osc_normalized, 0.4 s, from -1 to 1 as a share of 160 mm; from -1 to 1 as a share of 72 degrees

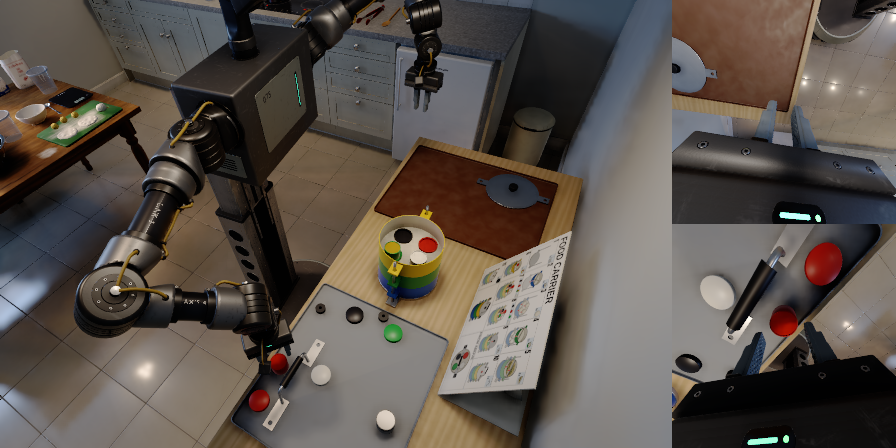R 303 -480 79, 0 0 -100, -70 -71 0, 55. L 403 395 292, 0 0 -100, -99 16 0, 22. Base. Camera 669 -748 1013, -32 58 -75, 91 42 -7

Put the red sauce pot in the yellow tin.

[0.000, -0.002, -0.023, 0.000, 0.000, 0.000, 0.00, 0.000, 0.000, 0.000, 0.000, 0.000, 0.000, 0.61, 0.000, 0.000, 0.000]
